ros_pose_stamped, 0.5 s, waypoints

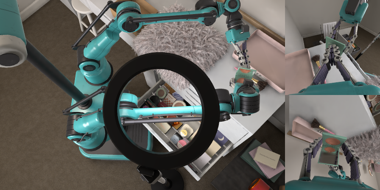R 757 16 148, 15 60 -78, -97 24 -1, 69. L 766 79 186, 25 -87 -42, -89 -38 25, 0. Camera 491 -418 1185, -15 34 -93, 99 4 -14
right_pose: {position: {x: 0.7572, y: 0.0156, z: 0.1478}, orientation: {x: -0.582, y: 0.743, z: 0.200, w: 0.261}}
right_gripper: {position: 0.0693}
left_pose: {position: {x: 0.7658, y: 0.0789, z: 0.1863}, orientation: {x: 0.737, y: -0.407, z: 0.382, w: 0.381}}
left_gripper: {position: 0.0000}

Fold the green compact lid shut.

right_pose: {position: {x: 0.7573, y: 0.0156, z: 0.1478}, orientation: {x: -0.583, y: 0.743, z: 0.200, w: 0.260}}
right_gripper: {position: 0.0666}
left_pose: {position: {x: 0.7589, y: 0.0328, z: 0.1655}, orientation: {x: 0.743, y: -0.419, z: 0.377, w: 0.360}}
